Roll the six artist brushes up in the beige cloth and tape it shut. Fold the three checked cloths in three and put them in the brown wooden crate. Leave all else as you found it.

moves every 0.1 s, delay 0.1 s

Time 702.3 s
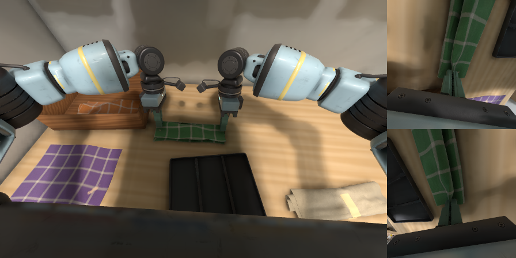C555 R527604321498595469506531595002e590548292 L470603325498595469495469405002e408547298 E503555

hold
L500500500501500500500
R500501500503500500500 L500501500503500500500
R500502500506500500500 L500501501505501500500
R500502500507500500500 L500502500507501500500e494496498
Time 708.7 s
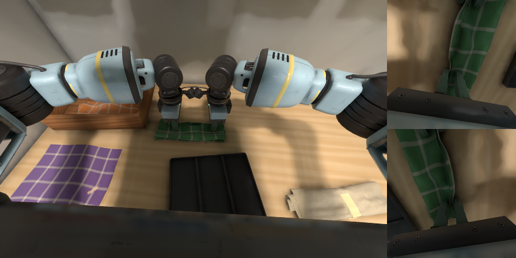C555 R520609326500600495501505600015e587547293 L484608327500600496495496400016e413546300 E503555

R501502497
R501503497500500500496 L500504497499500500496
R500503498 L500503497
R500503498 L499504497500500500495
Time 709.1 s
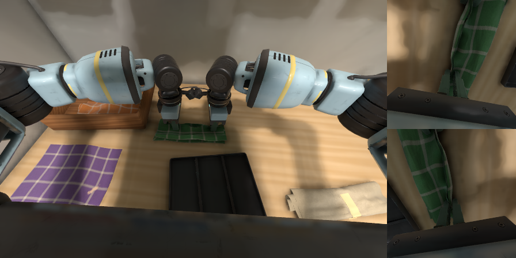C555 R520609325500600495501505600007e588547293 L484607326500600495495495400009e413546299 E503555

R500503496 L499504496500500500495
R501503495 L499505495
L499504496
hold
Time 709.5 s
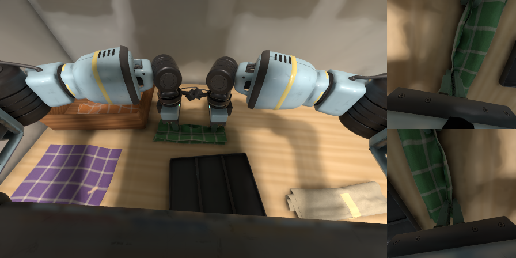C555 R520609324500600495501505600007e588547292 L484607325500600496495496400005e412546299 E503555

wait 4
R500496498 L499498498
R500489497500501500500 L499493497500500501500
R500484498501502500495 L500489497500499501500
R500483498 L500486497
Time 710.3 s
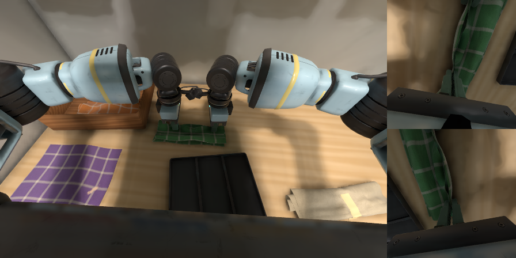C555 R520606323500600496502504600006e589545292 L484604324500600496496496400003e412545299 E503555

R500483497501501500500 L501483497501500500500
R500481497 L500481497502500500500
R501480497501500500500 L500480497502500500490
R500480497502500500500 L500480497
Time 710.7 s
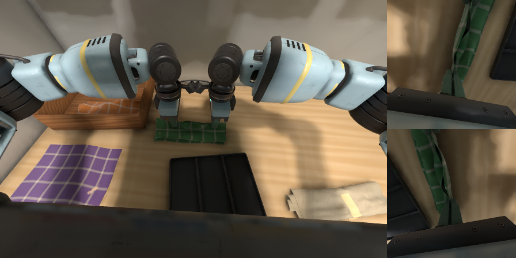C555 R520598322500600497503503600003e590541292 L484597322500600498496498400003e411541299 E503555

R500480497 L500480498501500500500
R500482497501500500500e501487499 L500481498e498487499
R500489498 L500488498
hold
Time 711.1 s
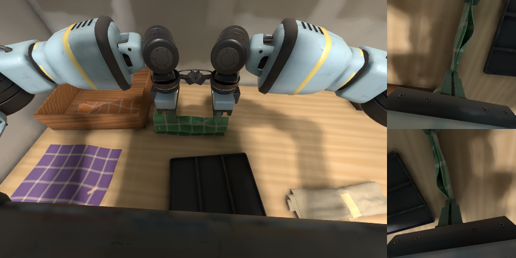C555 R520590321500600500503500600003e591537291 L484589321500600499496499400003e411536299 E503555

hold
hold
L500500500501500500500
hold
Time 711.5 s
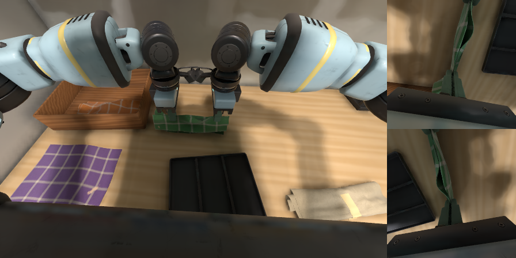C555 R520590321500600499503501600003e591537291 L484589321500600499496499400003e411536299 E503555

hold
hold
hold
R502496502500501500500 L502496504500501500500
R504492504500502500500 L505492507500502500500
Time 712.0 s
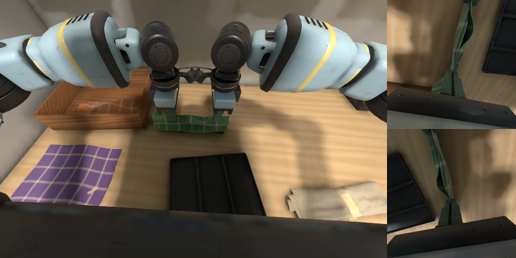C555 R520590321500600499503501600003e591537291 L484588321500600500496500400003e411536299 E503555

R506489505501504500500 L507490509500503500500
R506488505501504499500 L507489511500504500500
R507487506500505499500 L508486512500505500500
R508486507500505500500 L509485513500505500500
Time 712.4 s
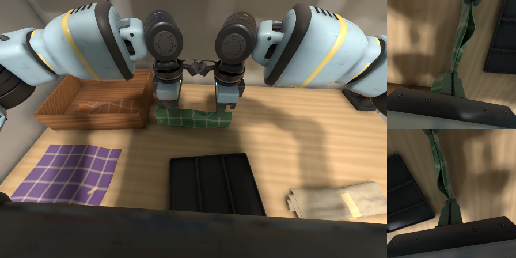C555 R522585323501600500509500600003e592534291 L487584326500600500491500400003e415534300 E503555

R508485507500505500500 L510485514501505500500
R508484507500505500500 L510484515501505500500
R508484507500506500500 L509483515501505500500
R509484508500506500500 L509484514500505500500
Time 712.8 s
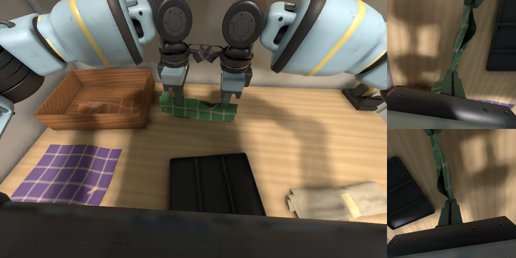C555 R525579326500600500515500599003e593532290 L491578331499600500484500401003e420532301 E503555

R508484507500505500500 L509485514500505500500
R507485507500505500500 L509486514501505500500
R507487506501505500500 L508486512501505499500
R507488506501504500500e501490498 L507487511500505499500
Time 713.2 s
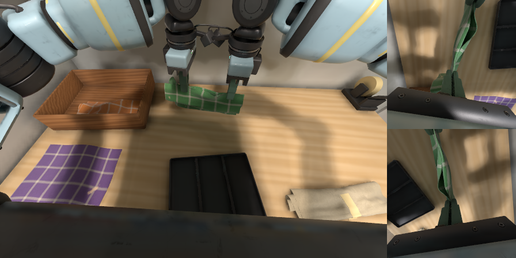C555 R529572329500600500524500597003e594528289 L495570338499600501476501403003e428528302 E503555

R506489505500503500500 L507489510500504500500
R505491504500503500500 L506491508500503500500
R503495502
L500499502
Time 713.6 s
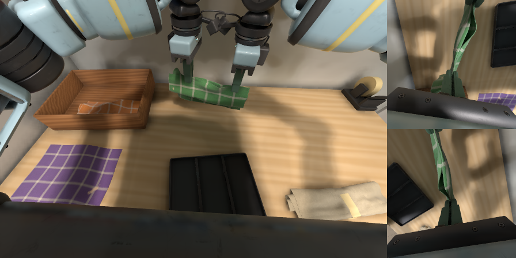C555 R532567331500600500529500596003e594526289 L498566341500600500471500404003e433526302 E503555

hold
L500500500
hold
B499501503
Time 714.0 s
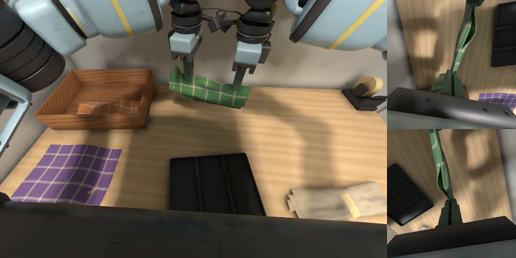C555 R532567331500600500529499596003e594526289 L498566342500600500471500404003e433526302 E503555

B497504514
R499500500 B492509530
B488514547
B484517559
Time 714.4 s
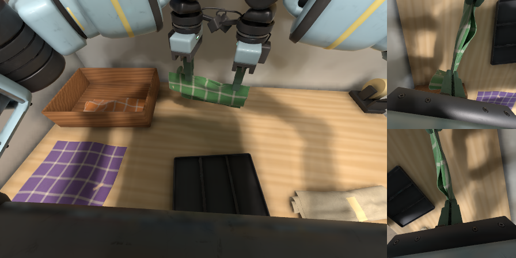C555 R531567331500600500529500596003e591526290 L498566341500600500471500404003e429526299 E503555

B483518564
B483518563
B485516556
B489513545
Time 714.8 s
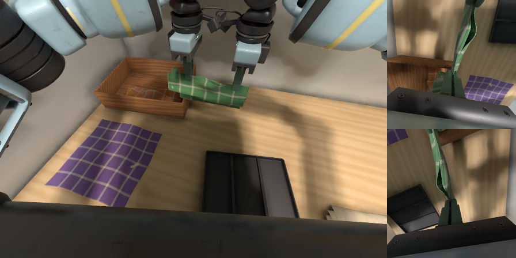C555 R532567331501600500529499596003e592526290 L498566342500600500471501404003e430526300 E503555

L501500500500500501500 B493508529
B497503512
hold
hold
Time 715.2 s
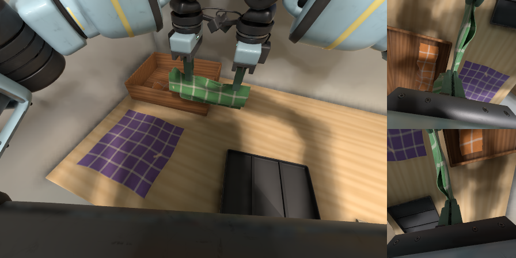C555 R532567331501600501529499596003e595526289 L498566342500600501471500404003e434526302 E503555

hold
L499500500
hold
hold
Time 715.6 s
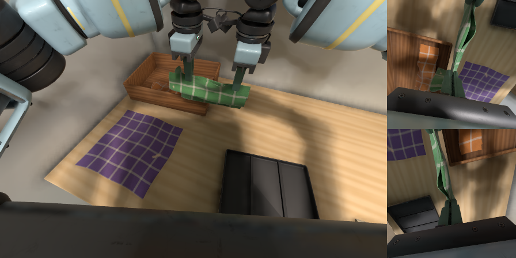C555 R532567331500600500529499596003e594526289 L498566341500600501471500404003e433526302 E503555

hold
hold
E510489
E526471
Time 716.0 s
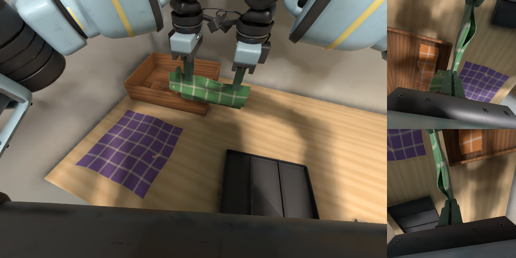C555 R532567331500600500529499596003e594526289 L498566341500600500471500404003e433526302 E503555

E538458
E535461
hold
hold
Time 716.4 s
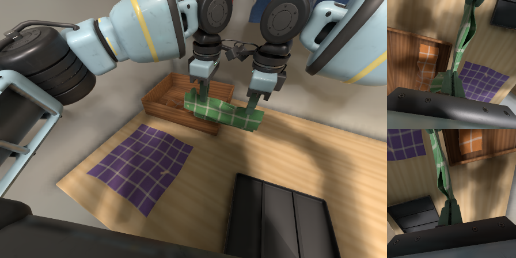C546 R545570324500600500542499591003e601529274 L513569339500600501458500409003e444529308 E511546

hold
hold
hold
hold
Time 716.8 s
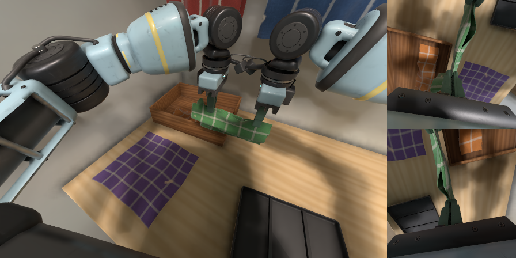C545 R547571323500600500544499590003e602529271 L515569339500600501456500410003e445530309 E512545

hold
R497498505 L497498505
R495495510500500501500 L495496510499500501500
R494494512 L494495513499500502500
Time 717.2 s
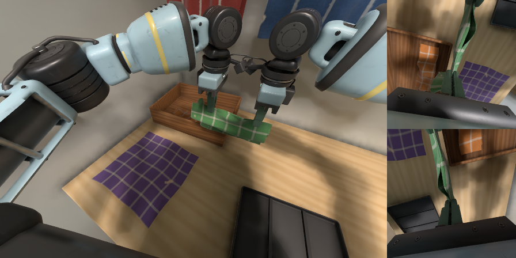C545 R546570325500600500544500590003e600529273 L514569340499600500456500410003e445529309 E512545

R494495512501500502500 L494495512
R494495512 L494495512500500501500
R494495512 L494495513500500501500
R493494512500500501500 L494495513499500502500
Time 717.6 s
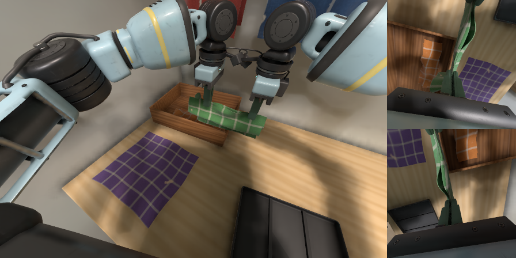C545 R544568330498600501544500590003e596528275 L512566345497600499456498410003e448528309 E512545

R493495512500500502500 L493496512
R492497513 L491498513500500502500
R490499514501500501500 L489499515
R488500515501500502500 L489500516500500502500
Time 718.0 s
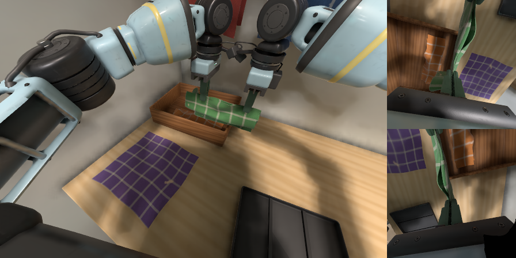C545 R540566335496600501544501590003e589528277 L508565351495600498456496410003e450528308 E512545

R488500516 L489500515
R488500516501500502500 L489500515500500502500
R488500515 L487500516500500502500
R488500515501500501500 L488501515499500502500
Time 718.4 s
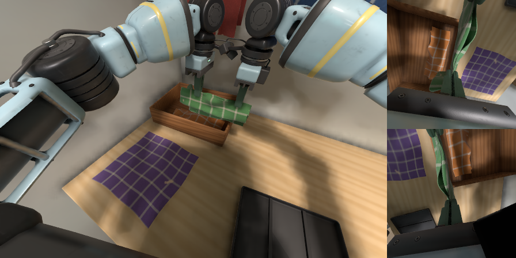C545 R535566342493600502544501590003e581528280 L503565358492600498456495410003e453528308 E512545

R488501515501500501500 L488501515500500502500
R488503514501500502500 L487504514500500502500
R487506512501500502500 L487506512501500502500
R486508511 L487508511
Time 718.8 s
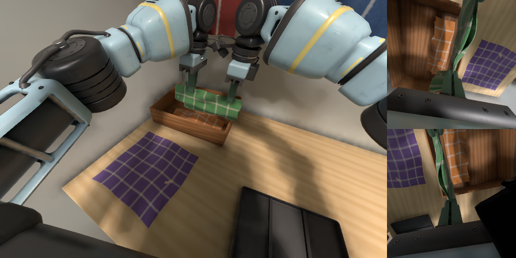C545 R530567348491600503544501590003e572529282 L498566364490599497456493410003e456528307 E512545

R486508511501500501500 L486508511501500501500
R487508511501500502500 L486508511
R488508510501500502500 L487509510500501502500
R491511507 L492512507
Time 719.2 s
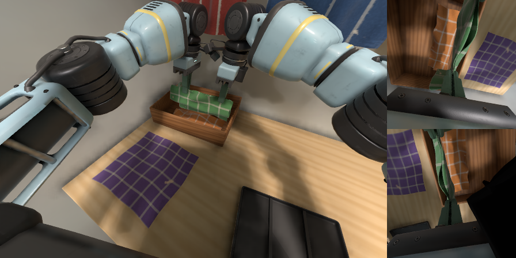C545 R524570353489599504544502590003e564531284 L492569369489599498456493410003e456530308 E512545

R495515504 L496515504500500501500
R497517503 L497517503
R498517503e498506501 L498517502499500500500
R499516503e497505502 L499516502
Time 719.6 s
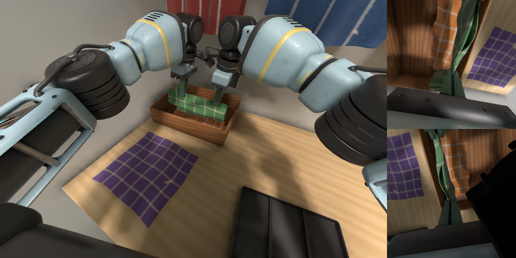C545 R522577355488599504544501590003e562534284 L490576371487599498456492411003e455534308 E512545

R501514503e500506500 L501514503
R502514503 L502514503501499500500
R502513502 L501514502
R500508502 L500507502501500500500
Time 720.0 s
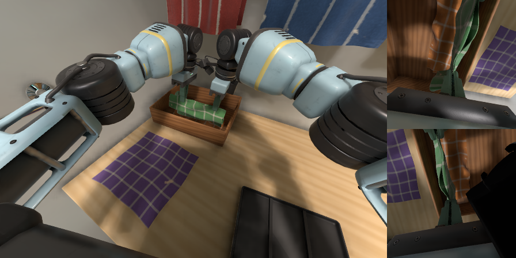C545 R522583356488599504544501590003e561537285 L491582372487599498456492411003e456537308 E512545

L500502501
hold
hold
hold
